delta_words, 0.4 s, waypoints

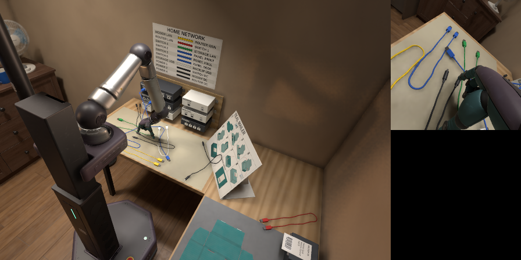R -232 950 1056, 0 100 0, -89 0 45, 71, tips 15 -12 123, 15 106 124, 6 44 74, -10 40 65, -21 38 58. Base. Camera 997, 6 64 76, 100 -9 0

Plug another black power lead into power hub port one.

R left 9 up 5 near 2 tipnear 3 cw 13 tipleft 2 close 28t500520496i500480495m500500500r500500500l500501502
